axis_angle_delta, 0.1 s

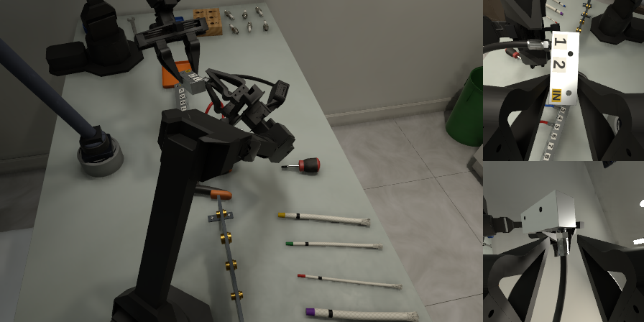R 277 -73 244, -50 71 50, 15 -50 86, 35. L 235 -38 232, 11 -69 -71, -98 -18 1, 30. Camera 151 -651 672, 20 62 -76, 95 -32 0

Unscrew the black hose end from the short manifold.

right position: 0.0 0.2 -0.6; rotation: -0.99 0.02 0.15 3.3
left position: 0.0 0.0 0.0; rotation: 0.06 0.73 0.68 0.1; gripper: 2.6
